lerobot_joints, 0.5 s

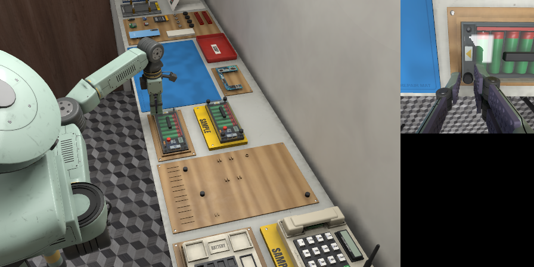R joints -92 103 84 67 81 100 31, 559 524 875, 0 0 -100, -13 -99 0, 20. Torso joints 551. Base. Camera 286 -618 1783, 28 69 -67, 93 -37 0
{"j1.pos": -91.9, "j2.pos": 102.6, "j3.pos": 84.1, "j4.pos": 67.0, "j5.pos": 80.6, "j6.pos": 100.4, "j7.pos": 30.7, "grip.pos": 17, "t1.pos": 551.5, "forward.pos": 0.0, "left.pos": 0.0, "turn_left.pos": 0.0}

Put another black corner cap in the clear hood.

{"j1.pos": -92.2, "j2.pos": 104.6, "j3.pos": 82.5, "j4.pos": 68.4, "j5.pos": 78.9, "j6.pos": 102.3, "j7.pos": 28.5, "grip.pos": 18, "t1.pos": 551.7, "forward.pos": -0.1, "left.pos": 0.1, "turn_left.pos": 0.0}
